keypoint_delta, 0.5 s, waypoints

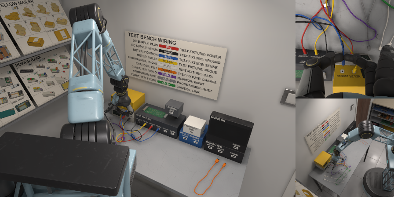R -145 859 1223, 2 98 19, -90 -6 42, 0, tips 0 -14 158, 30 114 166, 0 7 160, -30 125 157. Base. Camera 975, 1 52 86, 100 -2 0

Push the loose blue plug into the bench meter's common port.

R513499521t500503499i500499500m500494497r500501499 B500500500
